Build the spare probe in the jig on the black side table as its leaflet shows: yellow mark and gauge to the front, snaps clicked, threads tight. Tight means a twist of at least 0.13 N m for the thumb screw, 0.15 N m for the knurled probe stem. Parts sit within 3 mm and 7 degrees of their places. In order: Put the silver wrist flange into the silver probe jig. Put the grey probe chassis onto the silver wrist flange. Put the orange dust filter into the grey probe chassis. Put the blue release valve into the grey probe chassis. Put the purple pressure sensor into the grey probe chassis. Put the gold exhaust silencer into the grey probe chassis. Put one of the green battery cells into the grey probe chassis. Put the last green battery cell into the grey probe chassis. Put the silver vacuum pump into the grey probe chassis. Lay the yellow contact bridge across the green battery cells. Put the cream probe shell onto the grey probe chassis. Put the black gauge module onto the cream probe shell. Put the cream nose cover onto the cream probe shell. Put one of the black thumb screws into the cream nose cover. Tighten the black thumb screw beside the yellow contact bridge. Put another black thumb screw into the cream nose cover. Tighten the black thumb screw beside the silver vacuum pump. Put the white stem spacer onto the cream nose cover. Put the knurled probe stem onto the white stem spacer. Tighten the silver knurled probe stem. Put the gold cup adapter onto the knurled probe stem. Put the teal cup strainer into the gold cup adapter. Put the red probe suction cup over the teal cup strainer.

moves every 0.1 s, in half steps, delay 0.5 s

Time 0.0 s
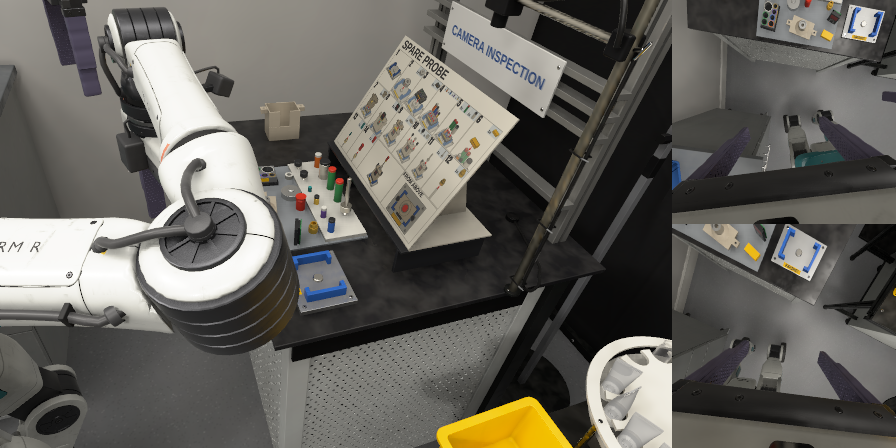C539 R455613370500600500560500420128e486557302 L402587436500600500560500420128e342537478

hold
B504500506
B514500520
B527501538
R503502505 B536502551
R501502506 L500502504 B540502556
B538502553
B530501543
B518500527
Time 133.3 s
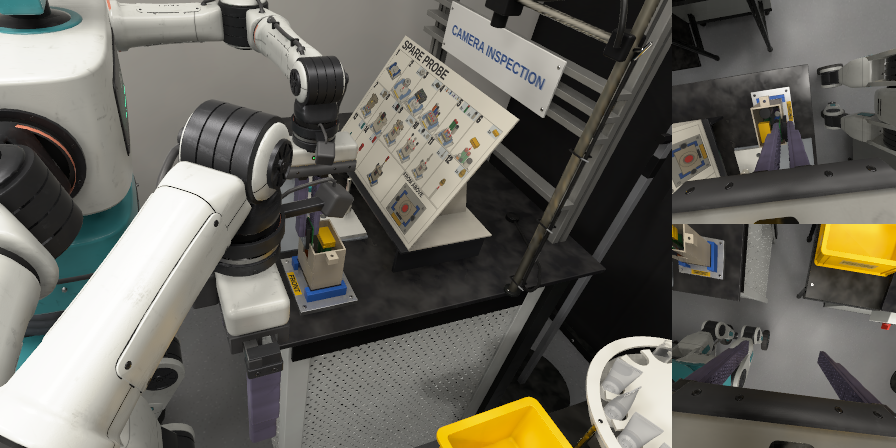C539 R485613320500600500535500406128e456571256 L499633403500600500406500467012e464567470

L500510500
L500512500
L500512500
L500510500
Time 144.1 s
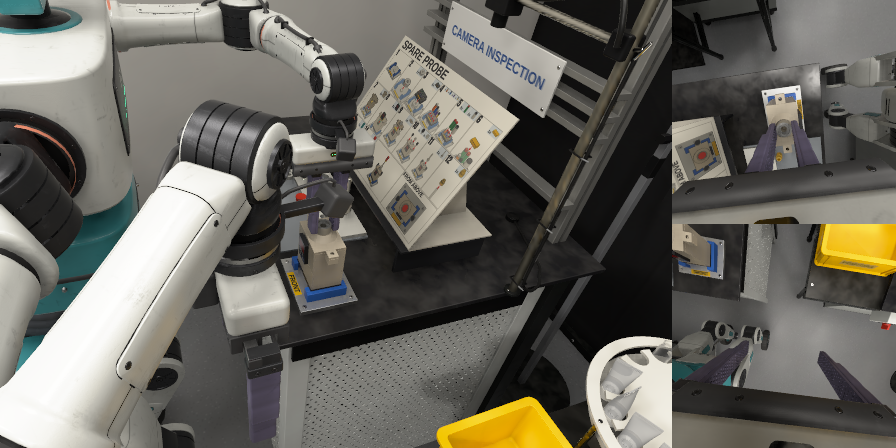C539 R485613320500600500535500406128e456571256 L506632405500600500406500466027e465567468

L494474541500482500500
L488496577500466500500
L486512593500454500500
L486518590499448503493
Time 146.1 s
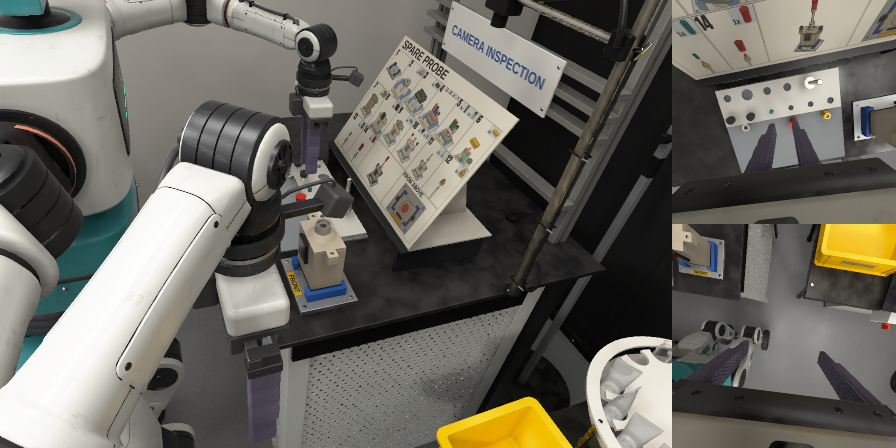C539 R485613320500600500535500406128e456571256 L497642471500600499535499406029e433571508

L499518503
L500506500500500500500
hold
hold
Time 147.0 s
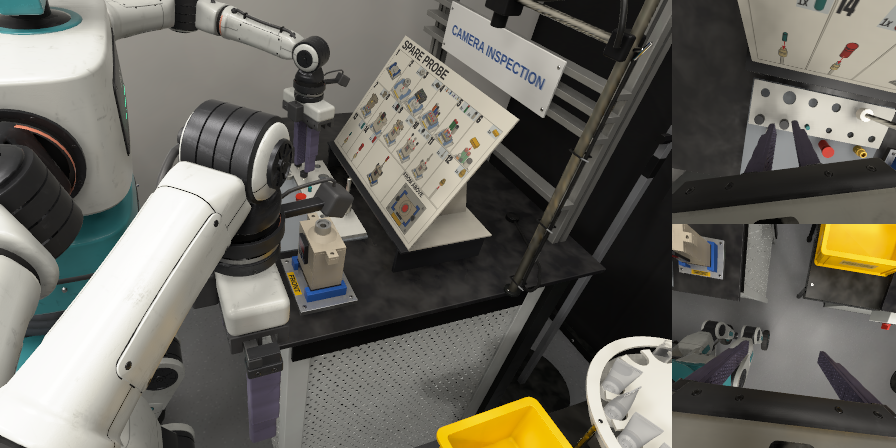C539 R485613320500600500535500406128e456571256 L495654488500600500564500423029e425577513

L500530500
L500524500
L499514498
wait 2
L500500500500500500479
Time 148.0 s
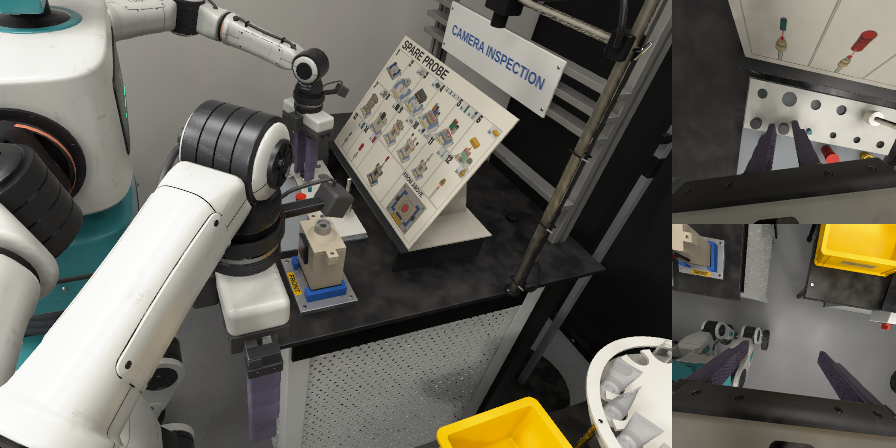C539 R485613320500600500535500406128e456571256 L495660488500600500564500423029e425578512

hold
hold
hold
L500478500500498500500
L502458492500496500500
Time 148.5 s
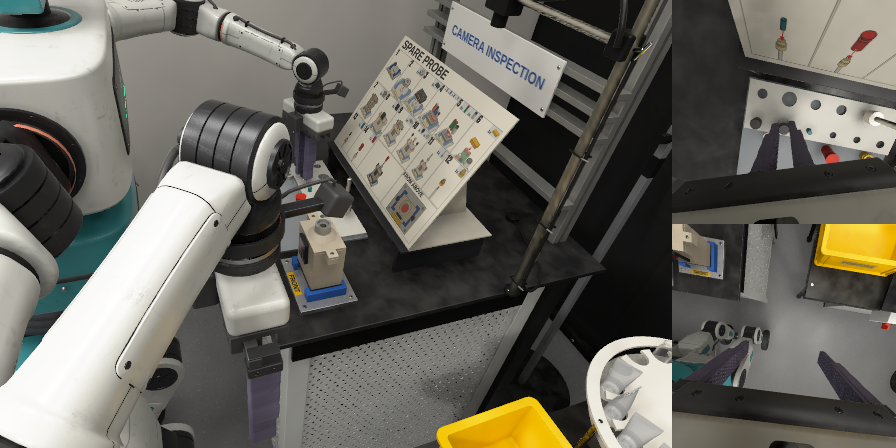C539 R485613320500600500535500406128e456571256 L495660488500600500564500423018e425578512

L504448460500486500500
L506448429500474500500
L508448413500464500500
L509452410500458500500e545476478
Re500500500 L509456410500456500500
L510458412498452501500
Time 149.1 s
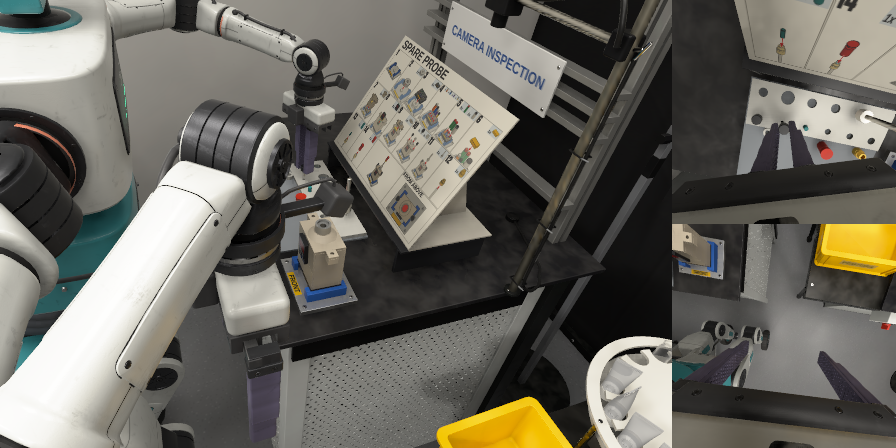C539 R485613320500600500535500406128e456571256 L495654486500600500567500425018e425576513

L510460412498450501500
L509464410498450501500
L511462409500450500500
L511464409500452500500
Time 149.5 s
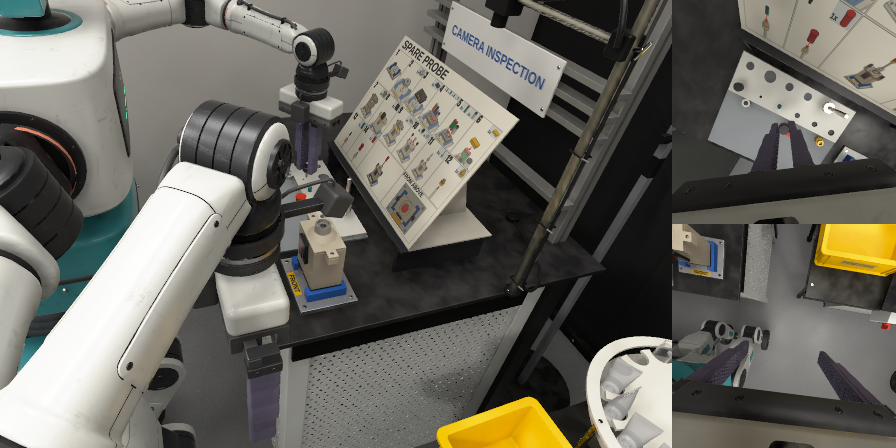C539 R485613320500600500535500406128e457571256 L497643467500600501585500447018e432572509

L510464408499454498500
L510466405499458498500
L510472408500464500500
L509482418500472500500
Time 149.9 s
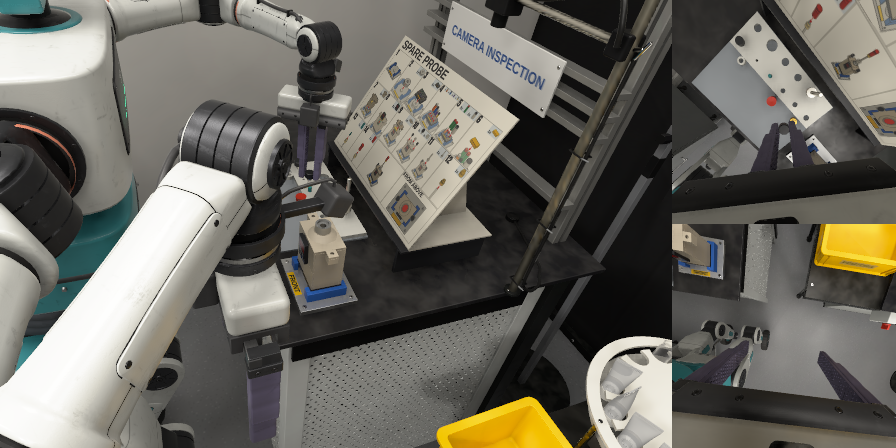C539 R485613320500600500535500406128e456571256 L499634447500600500598500482018e443568501

L507504449497484499500
L501520483
L500518500
hold
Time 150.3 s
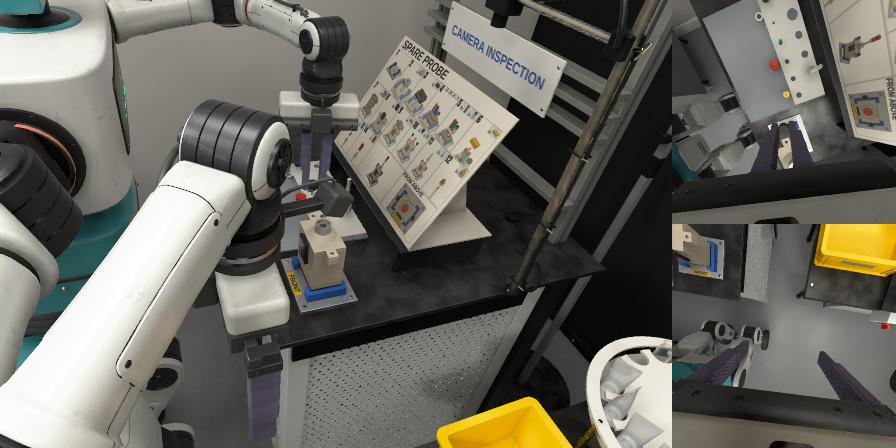C539 R485613320500600500535500406128e456571256 L501626427500600501599500516018e454564488

hold
hold
hold
hold
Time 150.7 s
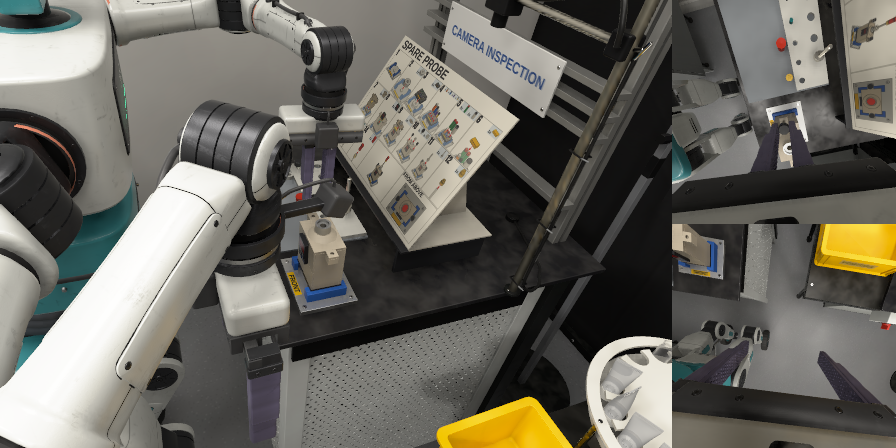C539 R485613320500600500535500406128e456571256 L501627417500600500597500526018e460564480

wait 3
L500502500
L500504500
L498508501
L498510501
L500510500
L499510498
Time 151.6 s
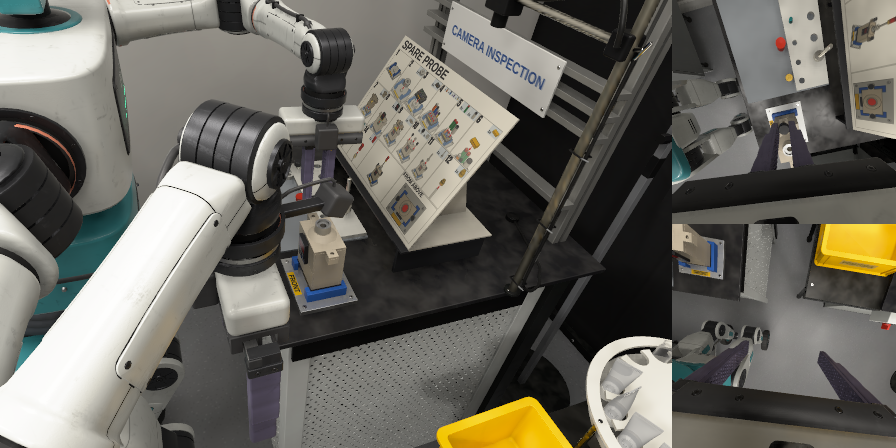C539 R485613320500600500535500406128e456571256 L501628418500600500597500526018e460564480

L499510498
L500508500
L500506500
L500506500
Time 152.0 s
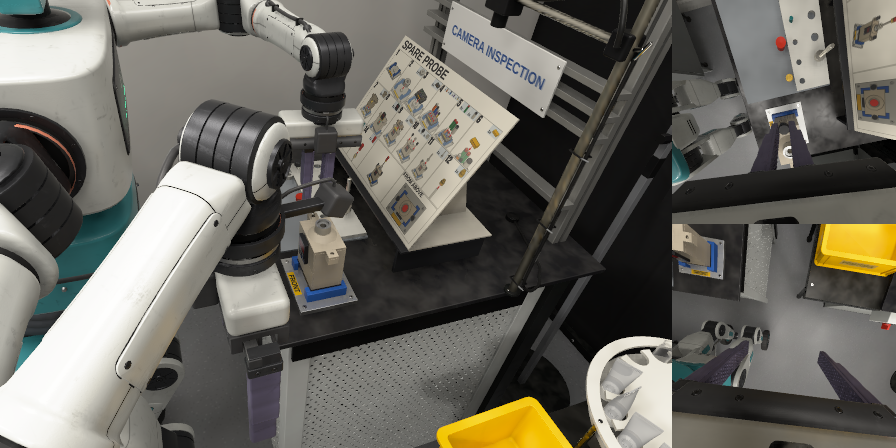C539 R485613320500600500535500406128e456571256 L501629418500600500597500526018e459565480

L500506500
L500508500e500498500
L500500500
hold
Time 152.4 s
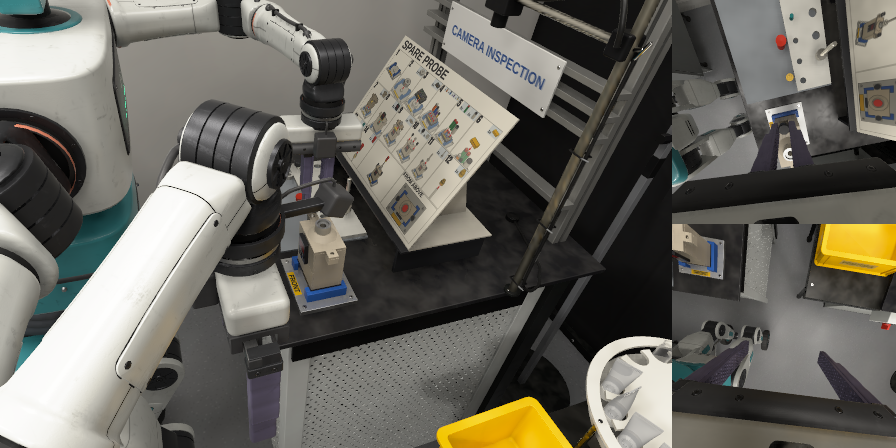C539 R485613320500600500535500406128e456571256 L501631418500600500597500526018e460566480

hold
hold
hold
hold
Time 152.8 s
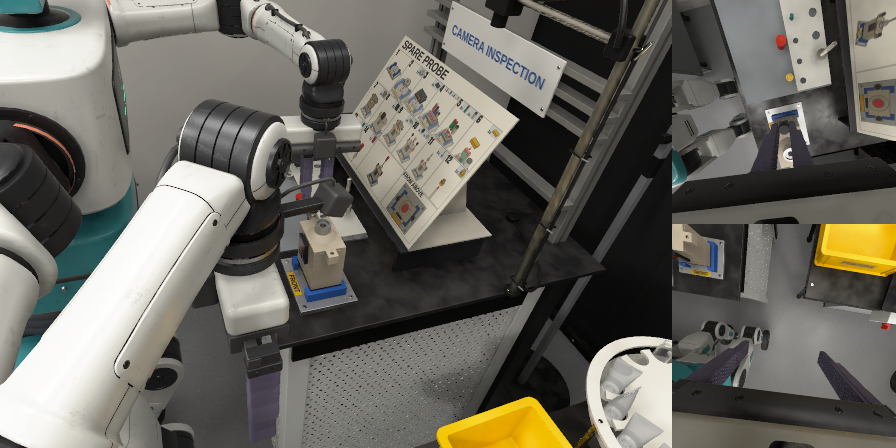C539 R485613320500600500535500406128e456571256 L501632418500600500597500526018e460566480

L500502500
L500504500
hold
L499504498
L501504497
hold
L502504499500500500500
hold
L503504501
hold
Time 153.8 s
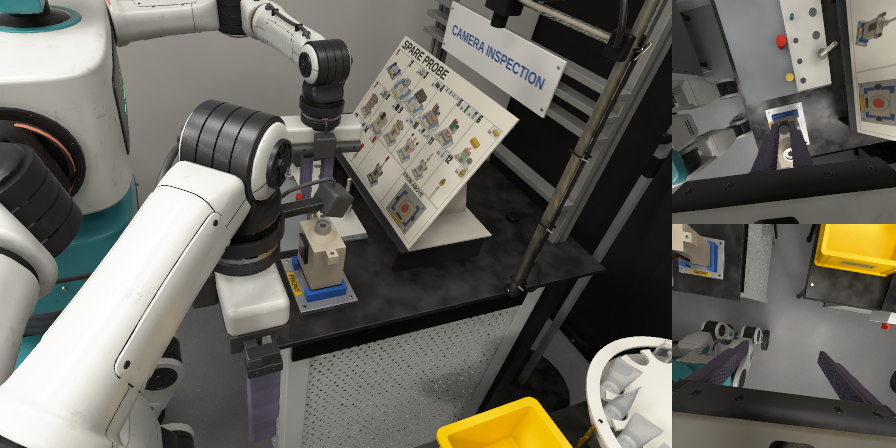C539 R485613320500600500535500406128e456571256 L501632418500600500597500526018e460566480

L501504502
L499504503
L498502501
L497500499
hold
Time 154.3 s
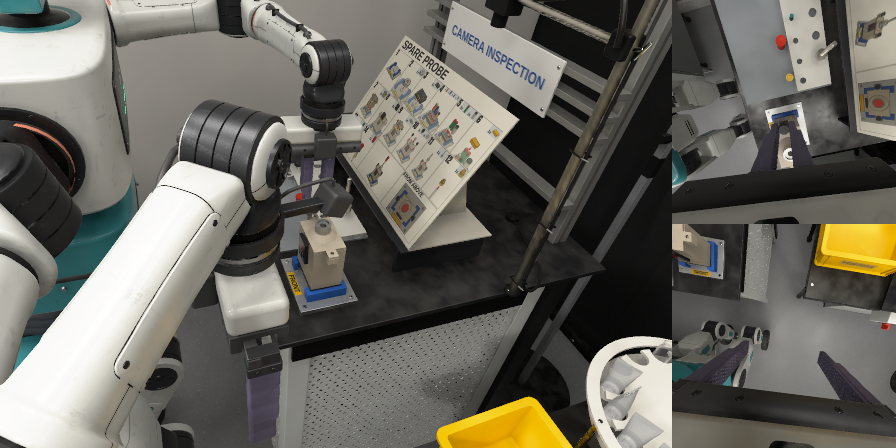C539 R485613320500600500535500406128e456571256 L501632418500600500597500526018e460566480

L500500500
hold
hold
hold
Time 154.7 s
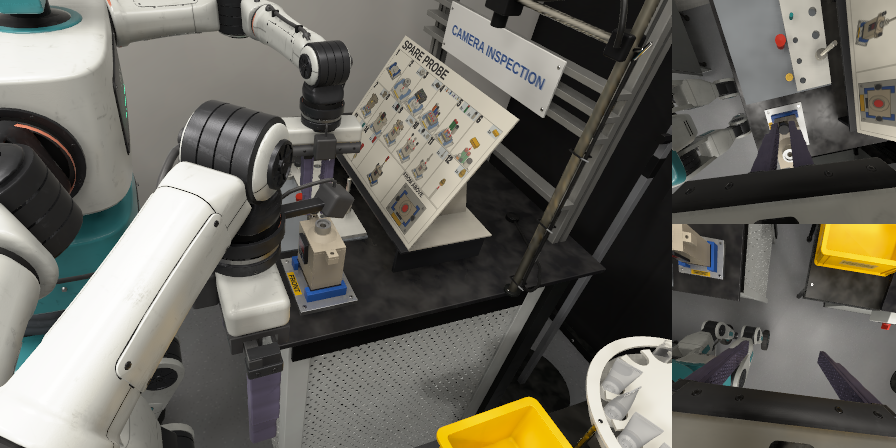C539 R485613320500600500535500406128e456571256 L501632418500600500597500526018e459566480

hold
L500502500
L500504500
L500504500
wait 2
L500504500500548500504
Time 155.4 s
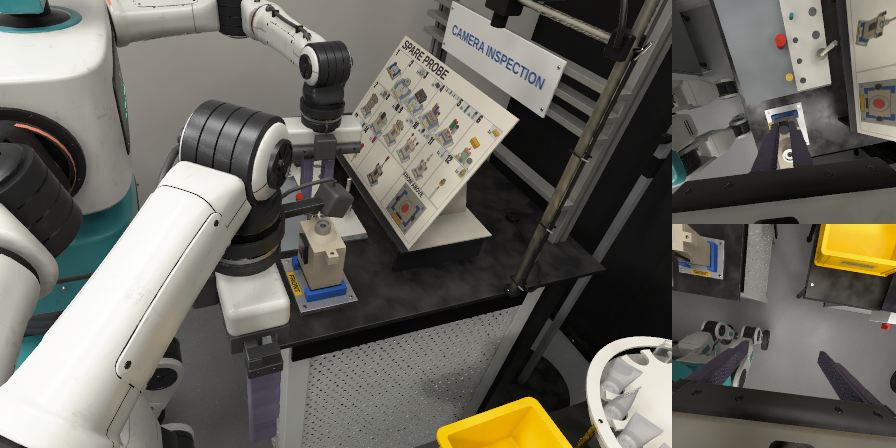C539 R485613320500600500535500406128e456571256 L501632418500600500597500526018e460566480

L500502500500598500500
L500502500501616502500
L500502500501616502500
L500502500500616500500
L500504500500616500500e500500500
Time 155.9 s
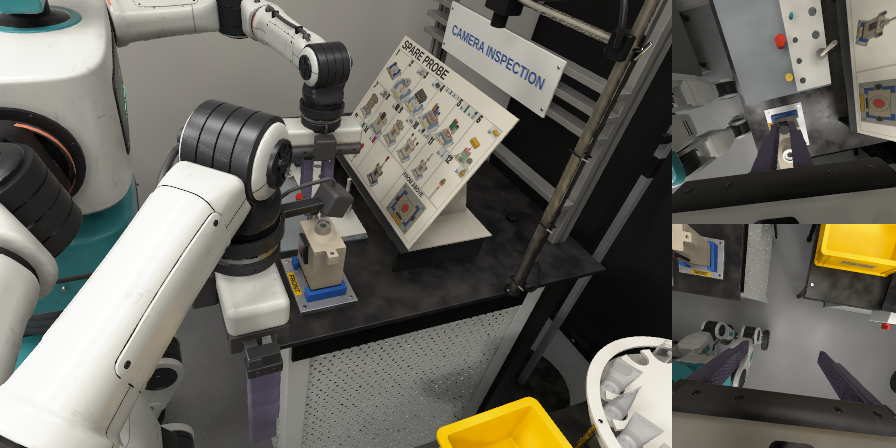C539 R485613320500600500535500406128e456571256 L501632418500600500598500521018e460566480

L500502500500616500500
L500502500501616502500
L500502500500616500500
L500502500500616500500e500500500
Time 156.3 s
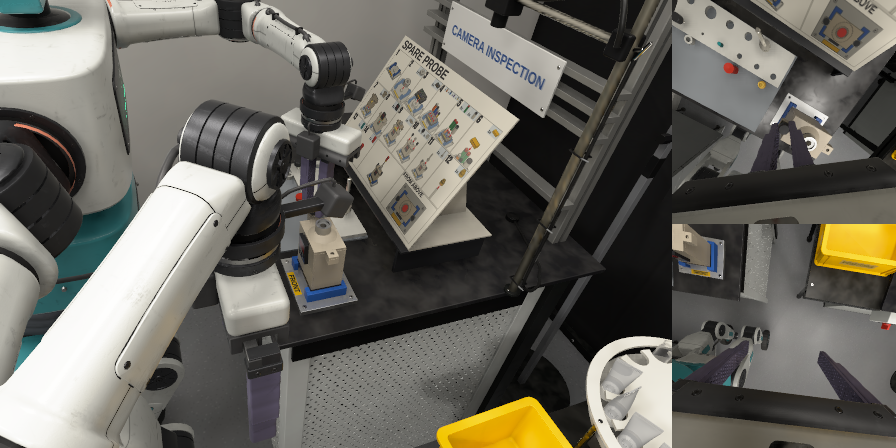C539 R485613320500600500535500406128e456571256 L501632418500600500579500439019e460568480

L500502500500616500500
L502502499502614499500
L500502500500614500500
L500502500500616500500e500500500
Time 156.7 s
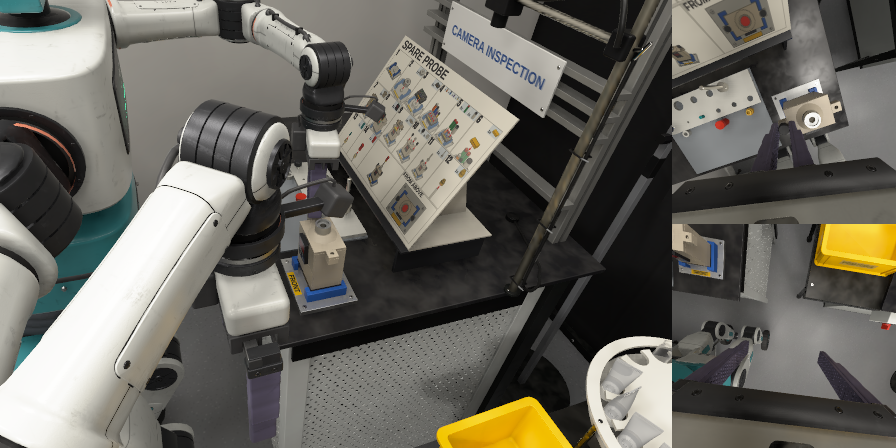C539 R485613320500600500535500406128e456571256 L501632418500600500502500400019e460568480

L500502500500616500500
L500502500500616500500
L500502500500616500500e501498497
L500502500500616500500
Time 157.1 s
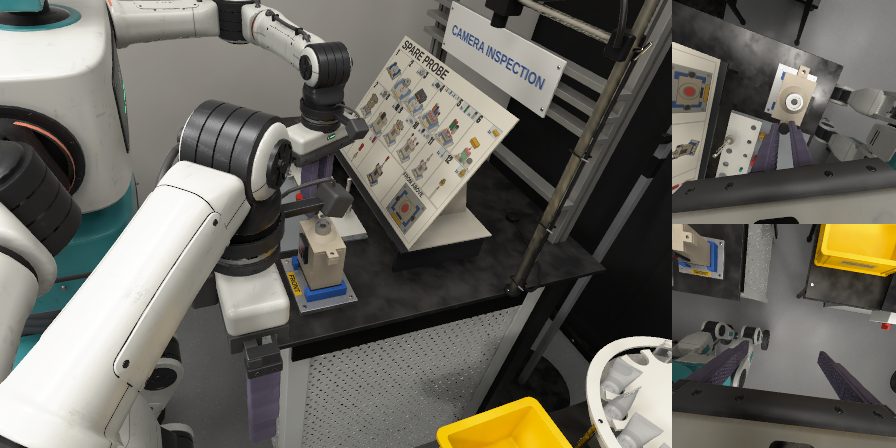C539 R485613320500600500535500406128e456570256 L501632418500600500424500435019e460569480

L499502498500616500500
L499502498500616500500
L500502500500616500500e500500500
L500502500500616500500
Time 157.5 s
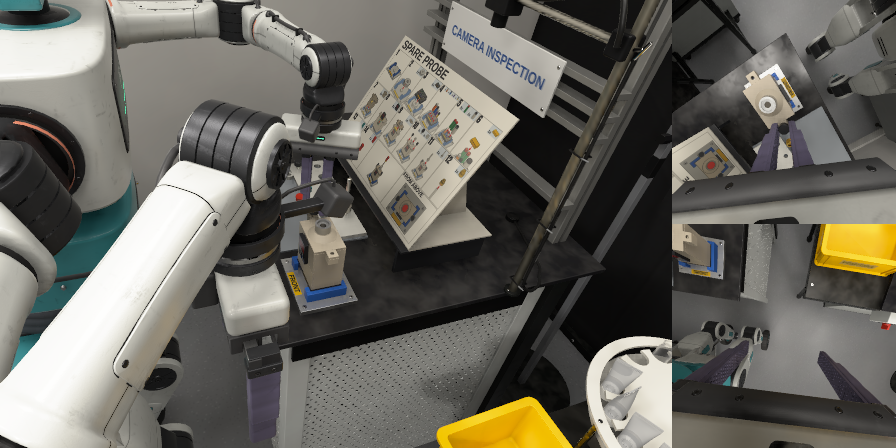C539 R485613320500600500535500406128e456570256 L501633418500600500402500518019e460569480

L500502500500614500500
L500502500500614500500e500500500
L500502500500616500500
L500502500500608500510
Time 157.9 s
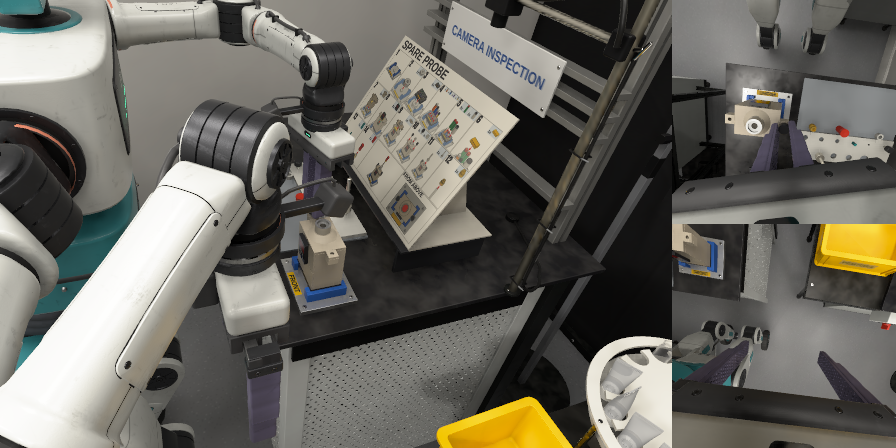C539 R485613320500600500535500406128e456571256 L501633418500600500452500588019e460570480

L500502500500566500508
L500502500500522500500
L500502500500504500500
L500500500500492500500
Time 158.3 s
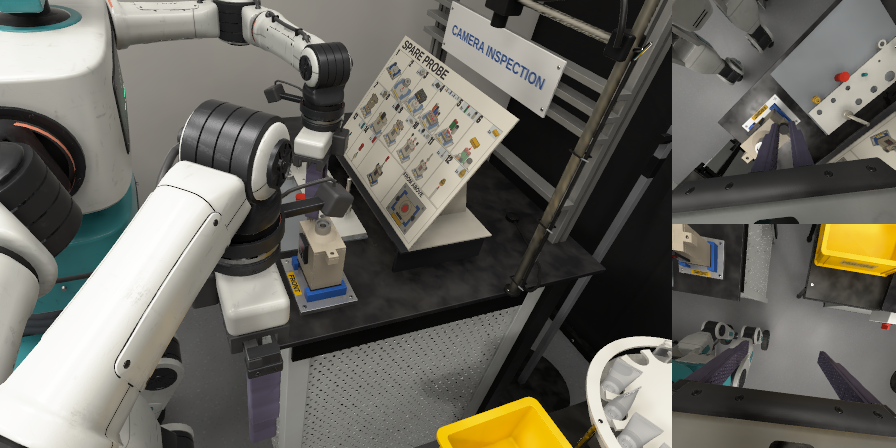C539 R485613320500600500535500406128e456570256 L501633418500600500537500593019e460569480

L500500500500450500500e498490501
L500500500500406500500
L500498500500388500500
L500500500500384500500
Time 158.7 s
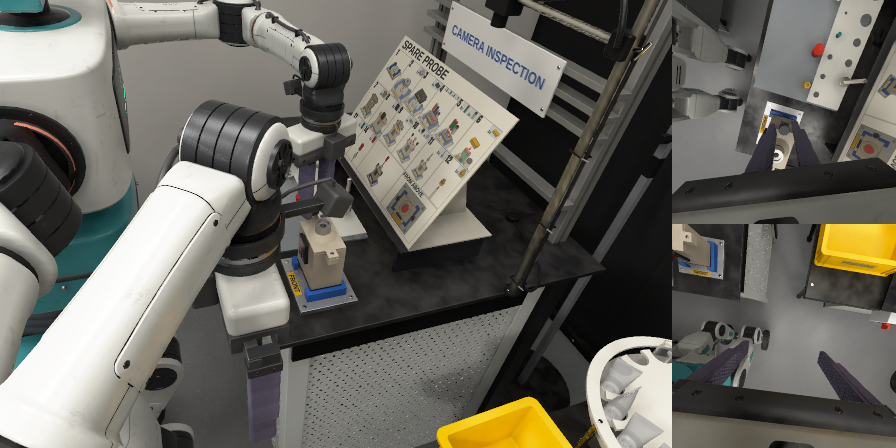C539 R485613320500600500535500406128e456570256 L501633418500600500571500570026e460570480

L500500500500384500500
L500500500500386500500e500498500
L500500500500386500500
L500500500500384500500e500496500
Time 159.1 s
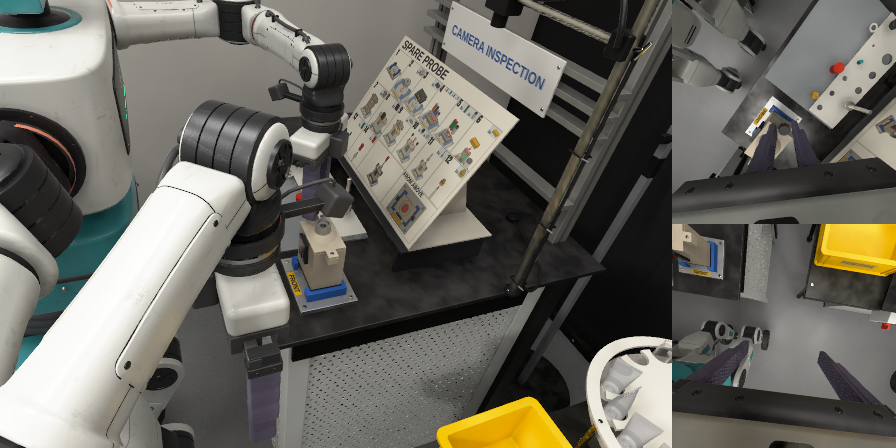C539 R485613320500600500535500406128e456571256 L501633418500600500531500595027e460569480

L500500500500384500500
L500500500500384500500
L500500500500384500500e501496497
L500500500500384500500
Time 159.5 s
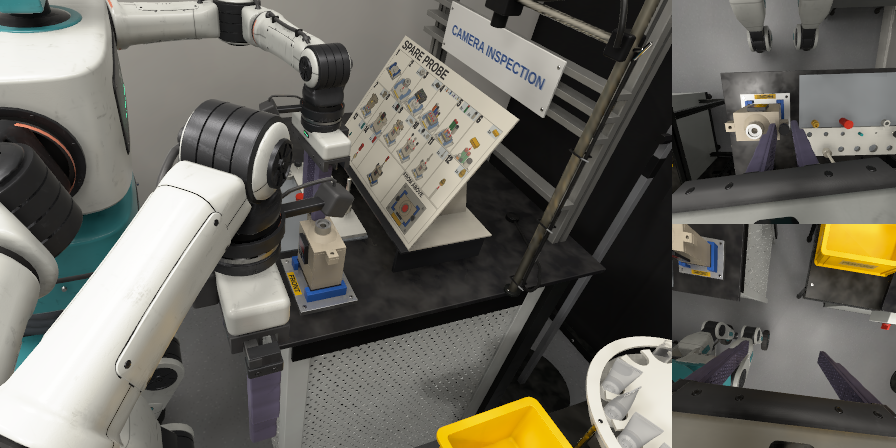C539 R485613320500600500535500406128e456571256 L501633418500600500455500590027e460569480

L500498500500384500500
L500498500500386500500e500496500
L500500500500386500500
L500500500500384500500
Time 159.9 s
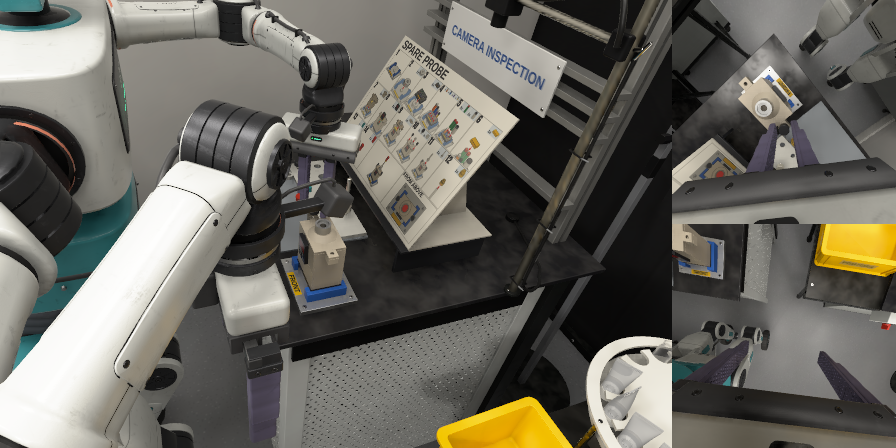C539 R485613320500600500535500406128e456570256 L501633418500600500401500511027e460570480

L500502500500384500500e500498500
L500500500500384500500
L500500500498384501500
L500500500498386501500e500498500
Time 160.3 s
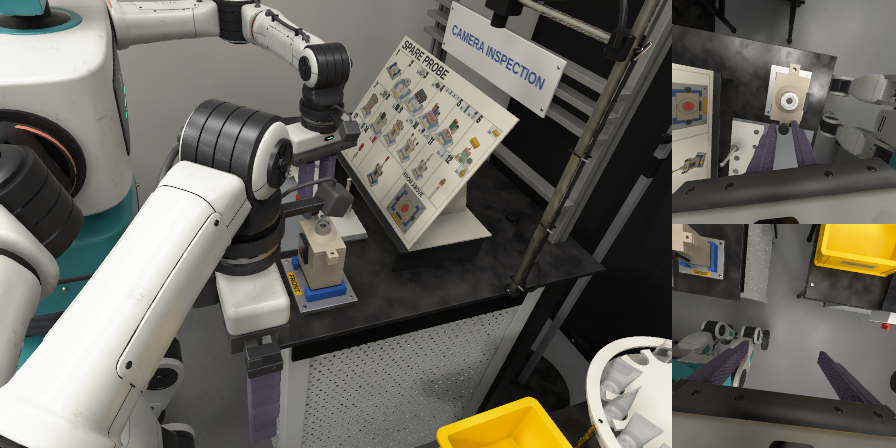C539 R485613320500600500535500406128e457571256 L501633418500600500429500430027e460569480

L500500500500386500500
L500500500500384500500
L500500500500384500500e500496500
L500500500500384500500
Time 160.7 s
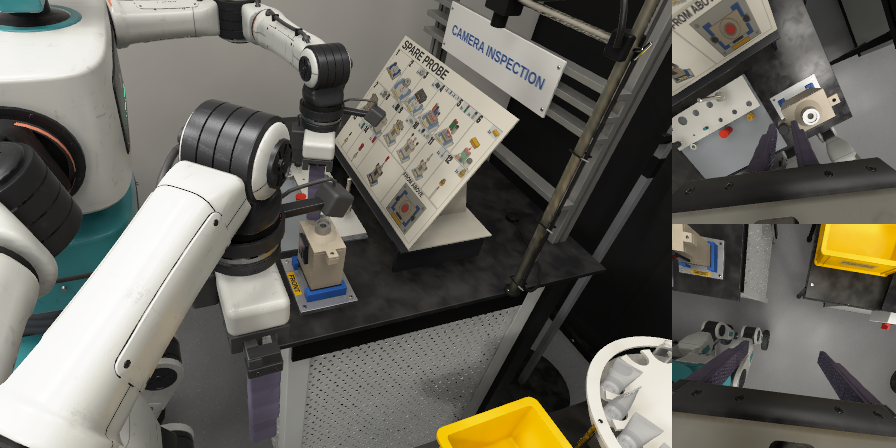C539 R485613320500600500535500406128e456570256 L501633418500600500509500400027e460568480

L500500500500384500500
L500500500500394500486e498492501
L500500500500434500500
L500498500
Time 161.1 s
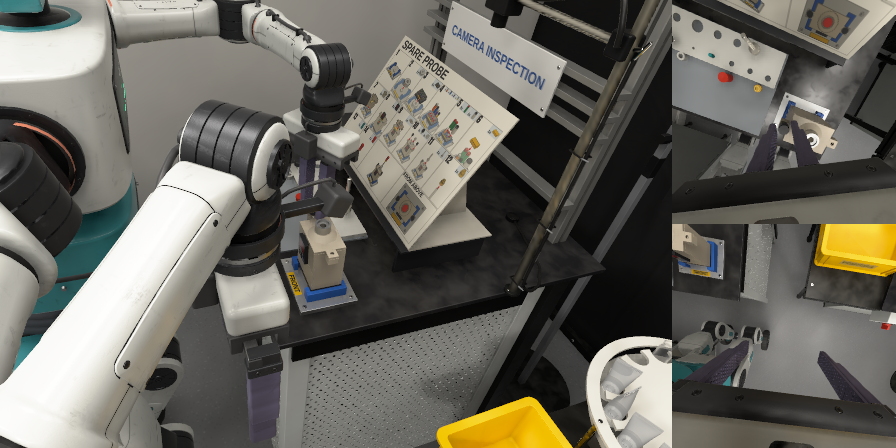C539 R485613320500600500535500406128e456570256 L501633418500600500583500444027e460568480

L500498500500496500500
hold
hold
L500498500499502498493
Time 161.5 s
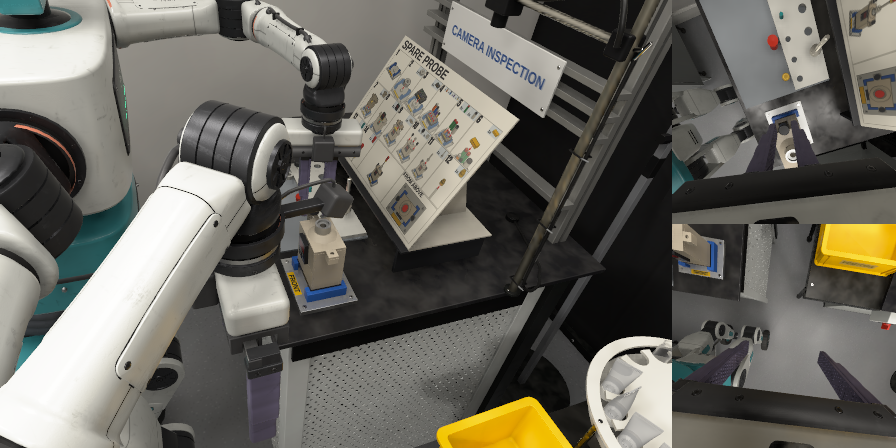C539 R485613320500600500535500406128e456571256 L501633418500600500598500521027e460567480

hold
L500498500500500500500
hold
hold
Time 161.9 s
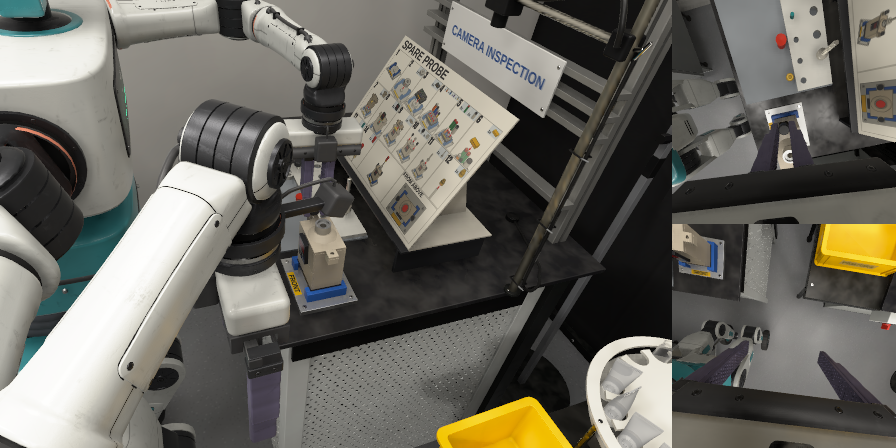C539 R485613320500600500535500406128e457571256 L501633418499600500597501526019e460567480

hold
hold
hold
hold
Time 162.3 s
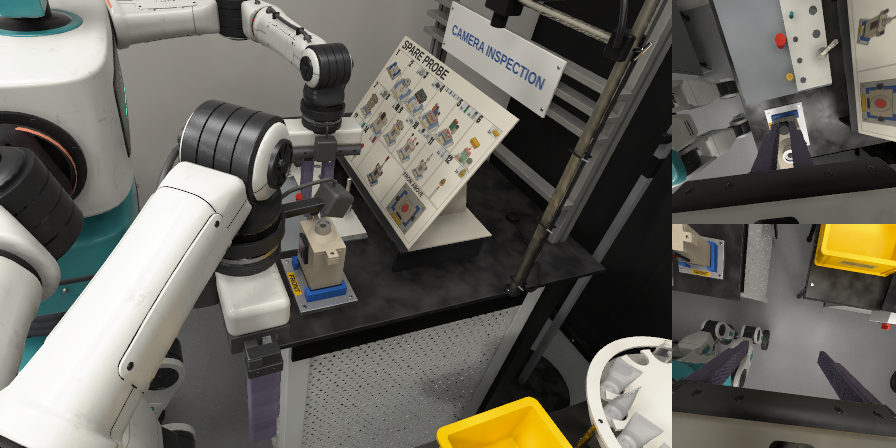C539 R485613320500600500535500406128e457571256 L501633418500600500597500526018e460567480

hold
L500496500502548499500
L500498500502598499500
L500498500500614500500
L500498500500616500500e500498500
L500498500500616500500
L500498500500616500500
L500498500500614500500
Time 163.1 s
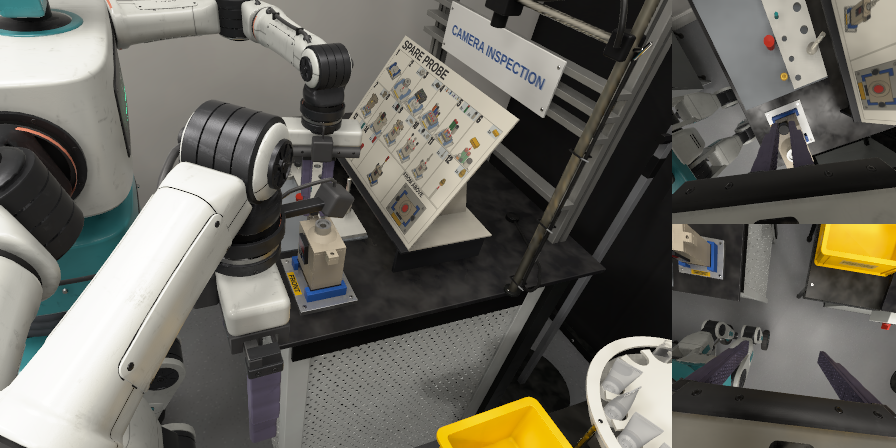C539 R485613320500600500535500406128e457571256 L501633418500600500600500500018e460567480

L500498500500614500500e500498500
L500498500500616500500
L500498500500616500500
L500498500500616500500
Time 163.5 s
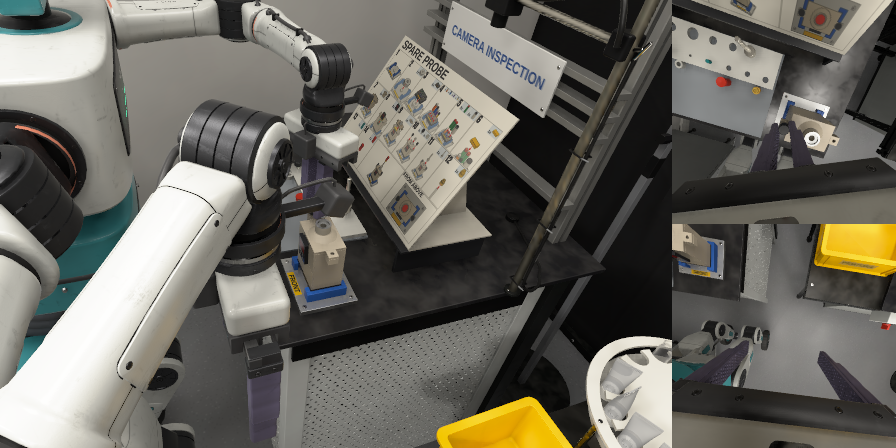C539 R485613320500600500535500406128e457571256 L501633418500600500572500430018e460568480

L500498500500616500500e500498500
L500498500500616500500
L500498500500616500500
L500498500500614500500e500500500
